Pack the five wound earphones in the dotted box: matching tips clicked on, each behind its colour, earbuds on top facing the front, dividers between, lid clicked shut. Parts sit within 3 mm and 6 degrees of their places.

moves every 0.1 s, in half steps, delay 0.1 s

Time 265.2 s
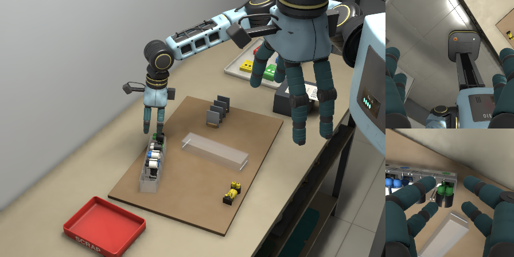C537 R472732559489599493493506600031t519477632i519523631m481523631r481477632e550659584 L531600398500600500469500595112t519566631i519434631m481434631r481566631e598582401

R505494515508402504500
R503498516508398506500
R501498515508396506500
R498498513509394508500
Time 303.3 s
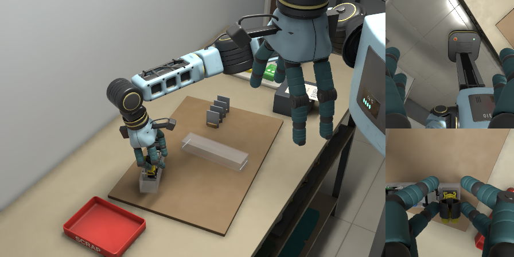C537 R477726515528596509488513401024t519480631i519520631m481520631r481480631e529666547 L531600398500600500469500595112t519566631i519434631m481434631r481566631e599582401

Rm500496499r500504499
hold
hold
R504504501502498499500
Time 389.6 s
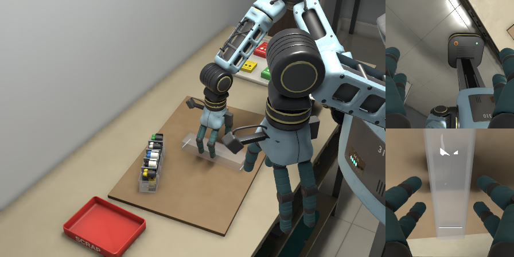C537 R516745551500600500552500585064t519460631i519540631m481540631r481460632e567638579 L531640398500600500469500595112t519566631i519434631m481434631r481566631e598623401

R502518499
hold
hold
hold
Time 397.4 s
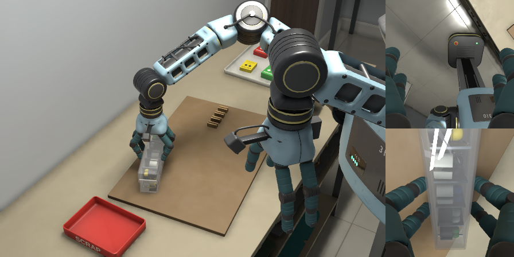C537 R473738536499600500401499511045t519470630i519531631m481531631r481470631e538657567 L532640398500600500469500595112t519566631i519434631m481434631r481566631e598623401

R503514501
R503508501
R503502501
R503498501
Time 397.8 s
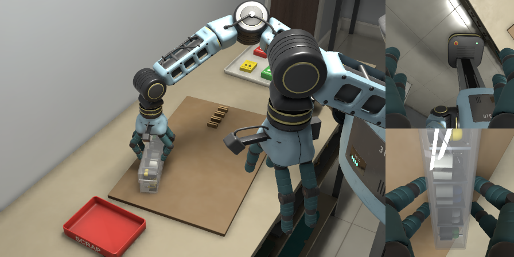C537 R473738536500600500401500511045t519470630i519531631m481531631r481470631e538657567 L532640398500600500469500595112t519566631i519434631m481434631r481566631e598623401

R503496501499500498500
hold
L504498501
hold
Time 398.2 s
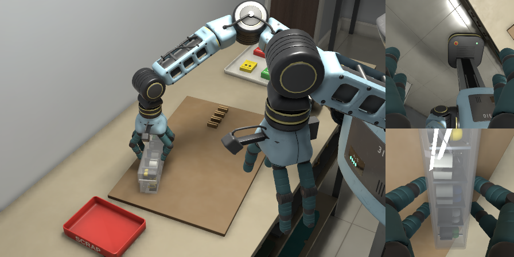C537 R473738536500600500401500511045t519470630i519531631m481531631r481470631e538656567 L531640398500600500469500595112t519566631i519434631m481434631r481566631e598623401

hold
hold
hold
R504498499
hold
R504498501
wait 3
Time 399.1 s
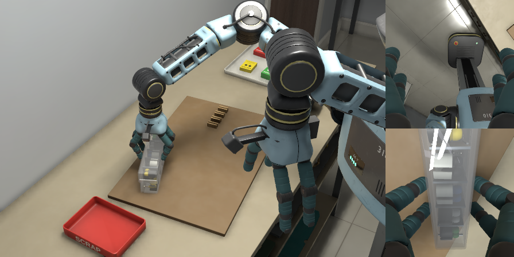C537 R473738536500600500401500511045t519470630i519531631m481531631r481470631e539656568 L531640398500600500469500595112t519566631i519434631m481434631r481566631e598623401

Rt500518496i500472492m500471491r500527492
Rt500506499i500490498m500490498r500510498
Rt500499500i500501500m500501500r500499500
Rt500497500i500503500m500503500r500497500
Rt500495500i500505500m500505500r500495500
Rt500492500i500508500m500508500r500491500
Ri500506500
Rt500496501m500504500r500495500
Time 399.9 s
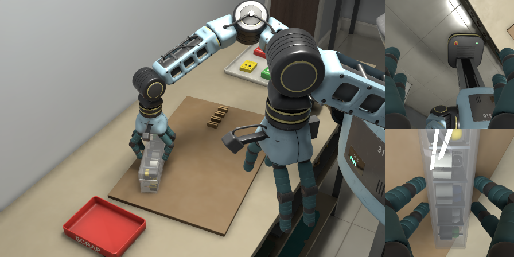C537 R473738537501600500401501511056t519464630i519536631m481536631r481464631e539656568 L531640398500600500469500595112t519566631i519434631m481434631r481566631e598623401

hold
hold
R504496499
R504488499
R504476499
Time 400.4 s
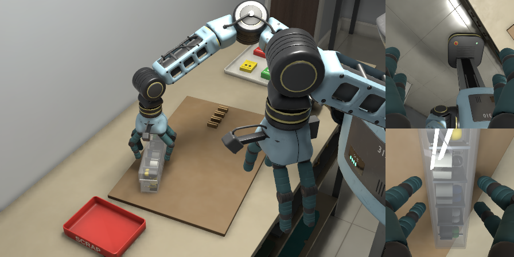C537 R473738537501600500401501511064t519460631i519540631m481540631r481460631e539656568 L531640398500600500469500595112t519566631i519434631m481434631r481566631e598623401

R505452496
R510430492
R528414482
R546406472
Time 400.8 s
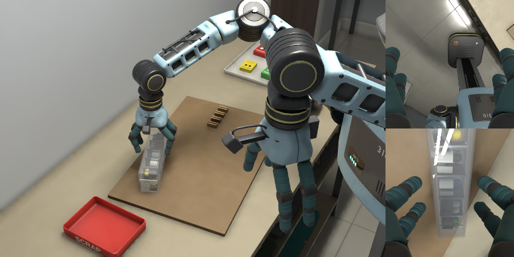C537 R474731536500600499401500511064t519460631i519540631m481540631r481460631e540654568 L531640398500600500469500595112t519566631i519434631m481434631r481566631e598623401

R565404461e540454512
R574408456
R566424459
R552444468
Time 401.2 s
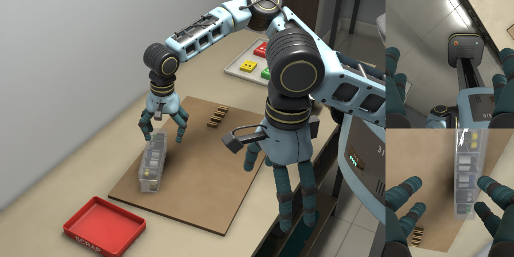C537 R483716530500600499401500511064t519460631i519540631m481540631r481460631e546648571 L531640398500600500469500595112t519566631i519434631m481434631r481566631e598622401

R534466480
hold
hold
hold
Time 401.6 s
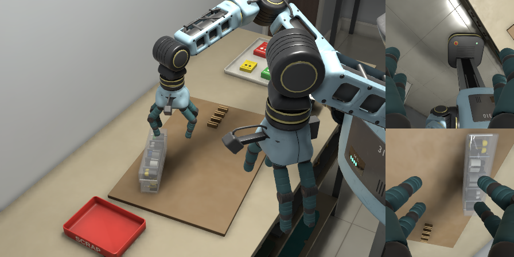C537 R488711527500600500401500511064t519460631i519540631m481540631r481460631e550645572 L531640398500600500469500595112t519566631i519434631m481434631r481566631e598622401

hold
hold
hold
hold
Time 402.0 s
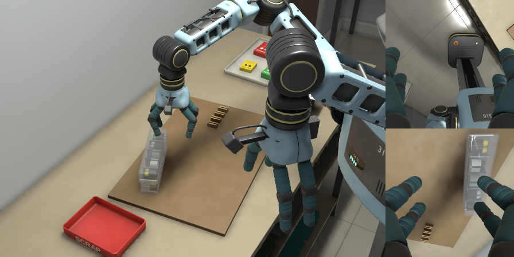C537 R488711527501600500401501511064t519460631i519540631m481540631r481460631e550645572 L531640398500600500469500595112t519566631i519434631m481434631r481566631e598622401

hold
hold
hold
hold
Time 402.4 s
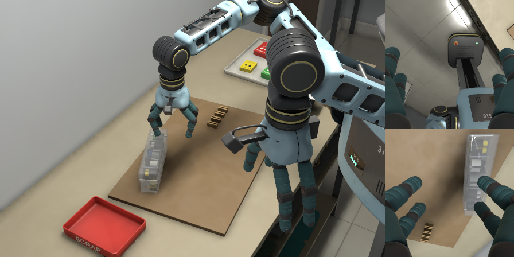C537 R488711527501600500401501511064t519460631i519540631m481540631r481460631e550645572 L531640398500600500469500595112t519566631i519434631m481434631r481566631e598622401

done
